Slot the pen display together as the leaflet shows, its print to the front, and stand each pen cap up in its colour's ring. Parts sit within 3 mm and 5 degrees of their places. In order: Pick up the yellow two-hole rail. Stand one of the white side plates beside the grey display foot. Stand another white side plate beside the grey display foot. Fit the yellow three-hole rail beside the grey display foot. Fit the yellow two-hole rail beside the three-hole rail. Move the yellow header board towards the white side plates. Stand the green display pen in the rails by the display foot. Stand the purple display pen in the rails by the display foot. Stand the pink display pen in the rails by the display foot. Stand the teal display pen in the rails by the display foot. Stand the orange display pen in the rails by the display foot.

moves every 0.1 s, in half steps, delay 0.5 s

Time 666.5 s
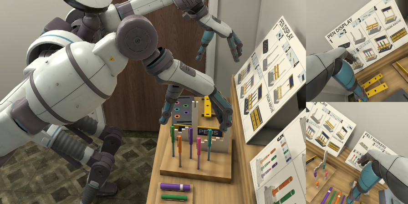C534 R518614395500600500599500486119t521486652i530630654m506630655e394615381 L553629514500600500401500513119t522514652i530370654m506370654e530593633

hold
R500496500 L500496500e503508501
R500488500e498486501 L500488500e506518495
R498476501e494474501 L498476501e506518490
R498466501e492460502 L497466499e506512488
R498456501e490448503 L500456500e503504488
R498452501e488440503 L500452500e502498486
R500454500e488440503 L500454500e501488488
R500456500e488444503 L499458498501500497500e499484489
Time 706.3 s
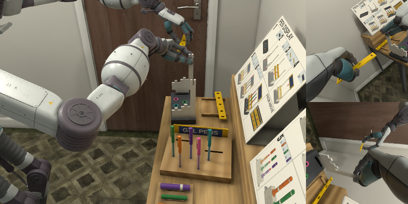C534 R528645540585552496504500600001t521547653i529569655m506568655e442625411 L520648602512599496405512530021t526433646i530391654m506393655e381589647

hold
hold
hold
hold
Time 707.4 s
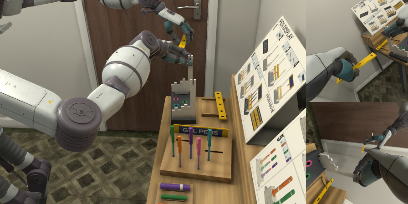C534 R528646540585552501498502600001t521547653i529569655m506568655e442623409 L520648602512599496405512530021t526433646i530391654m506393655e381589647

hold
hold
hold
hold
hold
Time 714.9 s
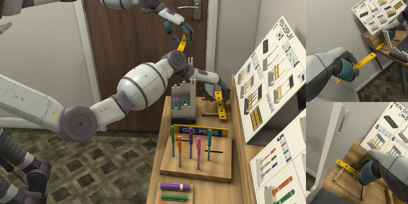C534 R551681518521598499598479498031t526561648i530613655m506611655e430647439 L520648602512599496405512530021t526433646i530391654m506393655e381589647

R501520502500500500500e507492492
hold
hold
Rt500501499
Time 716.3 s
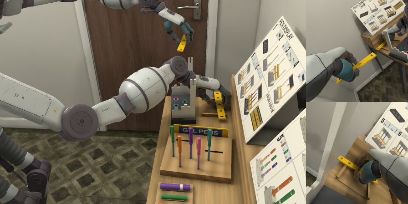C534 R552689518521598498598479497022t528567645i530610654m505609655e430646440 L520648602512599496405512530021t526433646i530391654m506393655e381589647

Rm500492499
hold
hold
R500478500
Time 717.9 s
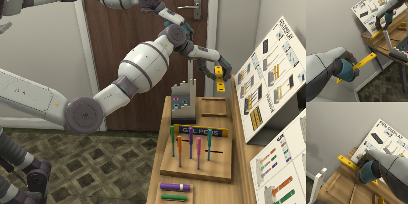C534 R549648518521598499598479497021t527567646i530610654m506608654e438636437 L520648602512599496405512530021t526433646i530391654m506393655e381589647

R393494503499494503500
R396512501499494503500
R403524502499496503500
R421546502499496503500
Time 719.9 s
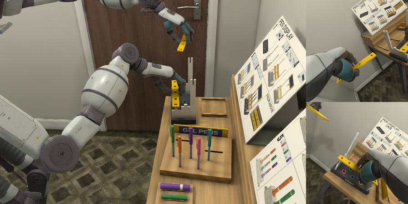C534 R505672519521598500598479504021t527567646i530610654m506608654e415661421 L520648602512599496405512530021t526433646i530391654m506393655e381589647

R500506500499500498500
R502510499496500495500
R502510499
R500506500
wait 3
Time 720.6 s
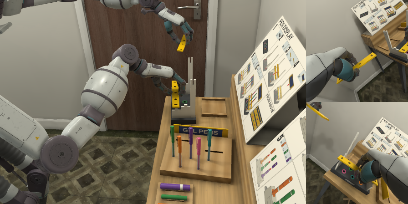C534 R505673519522597499597478504021t527567646i530610654m506608654e415662421 L520648602512599496405512530021t526433646i530391654m506393655e381589647

hold
hold
hold
hold
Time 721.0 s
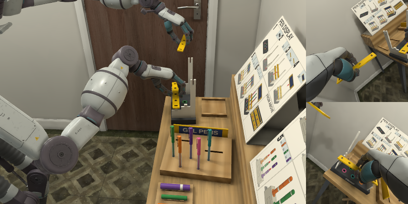C534 R505674519523597498597477504021t527567646i530610654m506608654e414662421 L520648602512599496405512530021t526433646i530391654m506393655e381589647

R503500501499502498500
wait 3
R500502500498500501500
R500504500496500500500
R499506503496500500500
R499506503496500500500
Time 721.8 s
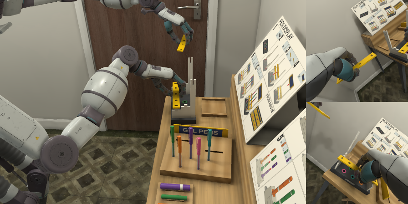C534 R506674519524597498597476504021t527567646i530610654m506608654e414662421 L520648602512599496405512530021t526433646i530391654m506393655e381589647

R500504500496500500500
hold
R500500500
hold
hold
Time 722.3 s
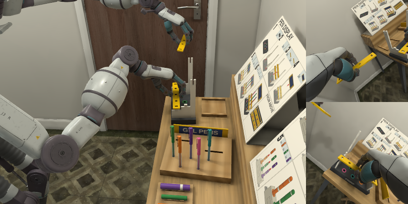C534 R506675519523597495597477504021t527567646i530610654m506608654e415662422 L520648602512599496405512530021t526433646i530391654m506393655e381589647

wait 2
R499500498
R500500496500502500500
R500500496
hold
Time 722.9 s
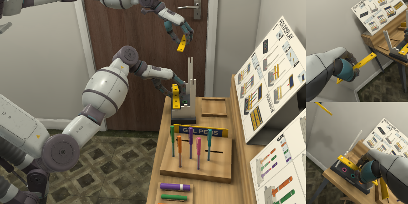C534 R506675519523597494597477505021t527567646i530610654m506608654e415661423 L520648602512599496405512530021t526433646i530391654m506393655e381589647

hold
hold
hold
R500502500502500499500
R500504500504500500500
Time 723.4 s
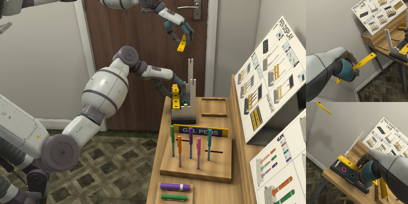C534 R506676518523597493597477504021t527567646i530610654m506608654e415662422 L520648602512599496405512530021t526433646i530391654m506393655e381589647

R499504498504500500500
R499504498504500500500e497500490
R499504498504500500500
R500504500504500500500
R500504500
R500500500502500499500
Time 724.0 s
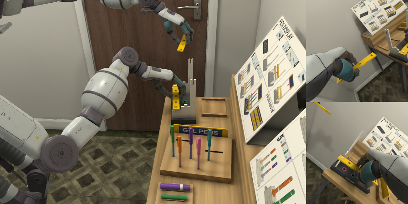C534 R506676518523597496597477503021t527567646i530610654m506608654e414662422 L520648602512599496405512530021t526433646i530391654m506393655e381589647

R500500500
hold
hold
hold
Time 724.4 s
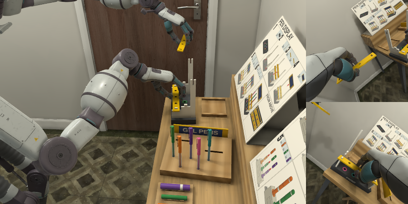C534 R506677518523597498597477503021t527567646i530610654m506608654e413663420 L520648602512599496405512530021t526433646i530391654m506393655e381589647

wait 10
Rt495486506i500504500m500507500
Ri500506500m500508501
R500500500501500502500t495486505i500506499m500508500
Rt496487504i500503500m500502500
Rt498495501i500499500m500499499
Rt499501500m500498500
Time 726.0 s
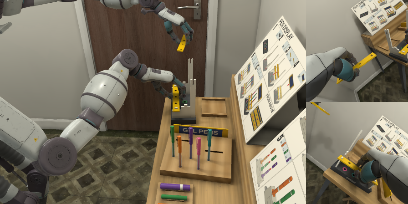C534 R506677518524597499597476503022t527567646i530610654m506608654e413663420 L520648602512599496405512530021t526433646i530391654m506393655e381589647

Rm500498500
Rt500503499i500499501
hold
hold
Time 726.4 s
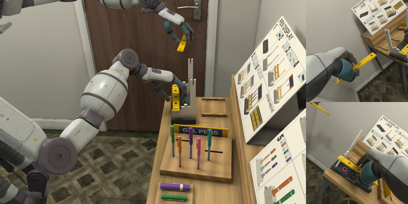C534 R506677518523597499597477502047t520548653i530615654m506615655e413663420 L520648602512599496405512530021t526433646i530391654m506393655e381589647

Rt500501499
hold
Rt501484502m500498500
R500488500i500497500m500495500
R500472500i500493500m500492500
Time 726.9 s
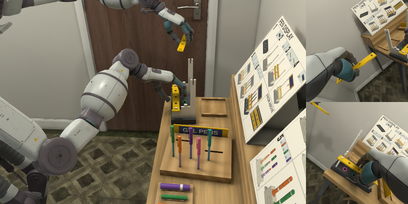C534 R506677518523597499597477502040t521553651i530613655m506613655e413663420 L520648602512599496405512530021t526433646i530391654m506393655e381589647

R500456500i500490500m500490500
R500446500i500490500m500489500
R500426500i500490500m500489500e529474506
R500408500i500490500m500489500e537466509
R502398499498498501500i500489500m500489500e541462511
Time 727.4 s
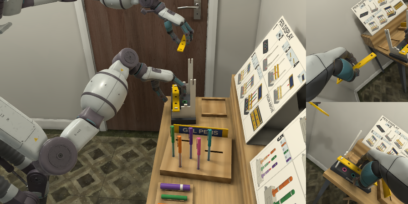C534 R506674518523597499597477502051t521538653i530610655m506609655e414662421 L520648602512599496405512530021t526433646i530391654m506393655e381589647

R504400494498494501500i500489500m500489500e540462510 L498500496
R513406476497482504500i500489500m500489500e538458482 L491502477
R521418457495468504500m500494500e535454452 L481506456499498498500
R531444439495458507500i500493500m500495500 L471510430501494497500
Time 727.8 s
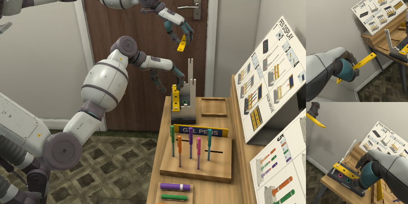C534 R506656518523597500597477503037t521537654i530595655m506593655e420657422 L520648602512599496405512530021t526433646i530391654m506393655e381589647

R534472428495452509500t500503499i500497499m500499499 L464512411500494496500
R535492425495448509500t500500499i500497500m500498500 L462512403500494496500
R536502427497448508500t500499500i500499500 L460514404500494496500
R537506429497448508500 L460514404500494496500e510514493
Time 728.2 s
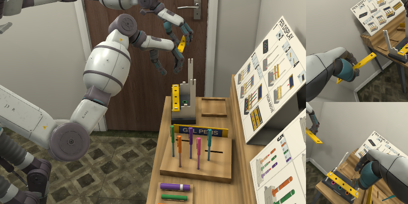C534 R508638514521598500596479516025t521537654i530584655m506581655e428648419 L518648597512599496405513529021t526433646i530391654m506393655e380589647

R539506428495448509500 L459516405499494498500e517516490
R539506428495448509500 L464512402498494496500e525526483
R539512428495448509500 L470516401500494496500e533534477
R539514428497450508500 L479518401501496497500
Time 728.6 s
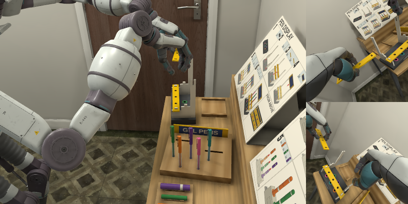C534 R515635499515599502585486552022t521537653i530580655m506579655e430641401 L510651577516599497404516524021t526433646i530391654m506393655e380592647

R537522429497452508500 L487518404501496497500
R534544437495456509500 L496520404500494496500
R530562448495462507500 L503520405500494496500e559548447
R521578465498474505500 L511520408501494497500e564546443
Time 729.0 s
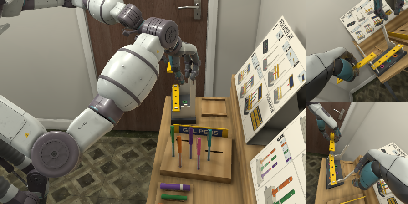C534 R524637482507600502554495584022t521536653i530580655m506579655e432632391 L502655553520598498404520519021t526433646i530391654m506393655e385597644

R510584480499486503500 L520522417501494497500e560544440
R503588492 L533528435501496497500
R501578497 L547526460
R500568500 L544526481
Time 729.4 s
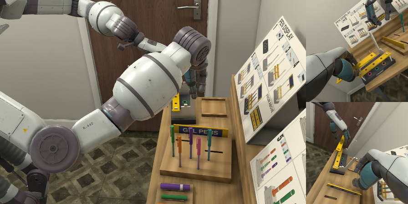C534 R530645470502600500528499596022t521536653i530580655m506579655e435627390 L502659535522598499404522515021t526433646i530391654m506393655e397608634

R501548502 L538520495499500498500
R501522502 L522510500
hold
hold
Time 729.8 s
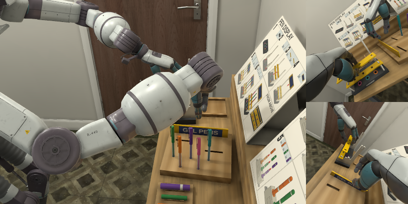C534 R531666467500600500522500598022t521536653i530580655m506579655e432632392 L510665520523597500403523512021t526433646i530391654m506393655e409616622

hold
hold
hold
hold
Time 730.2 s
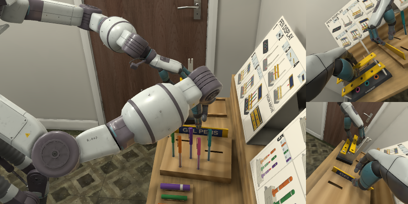C534 R532670468501600500522500598022t521536653i530580655m506579655e431634393 L514667520523597500403523512021t526433646i530391654m506393655e411618619

hold
L504506500501500497500
L508512498
L506512499
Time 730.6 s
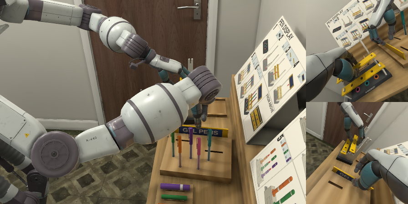C534 R531670468501600500522500598022t521536653i530580655m506579655e431634392 L514667520524597500404523512021t526433646i530391654m506393655e410618619

R500500500 L502506499
hold
hold
L500500500
hold
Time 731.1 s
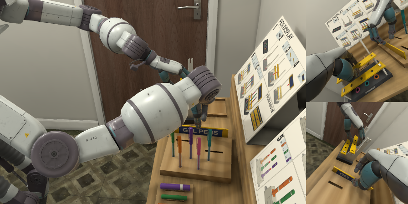C534 R531670468501600500522500598022t521536653i530580655m506579655e431635392 L516669520525597500404524512021t526433646i530391654m506393655e411619619

hold
hold
hold
L498504501
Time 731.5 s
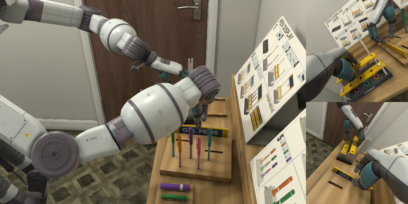C534 R531670468501600500522500598022t521536653i530580655m506579655e431634392 L515669520525597500404524512021t526433646i530391654m506393655e410619619

L498510501e501498502
L500514500
L502514499
L500510500
L500504500
hold
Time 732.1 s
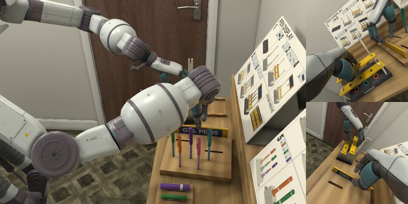C534 R531670468501600500522500598022t521536653i530580655m506579655e431635392 L515670520525597500404524512021t526433646i530390654m506393655e410619619

hold
hold
Lt495511505i500494500m500492501
Lt495514505i500492499m500492500
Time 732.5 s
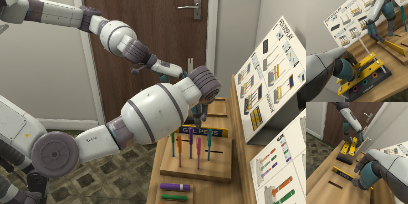C534 R531670468501600500522500598022t521536653i530580655m506579655e431635392 L515672520525597500404525512021t526433646i530390654m506392655e410620619

Lt495514505i500492499m500492500
Lt497515505m500494499
Lt498513505i500500501m500497500
Lt499513505m500499500
Lt500511504i500501501m500501500
Lt501510504
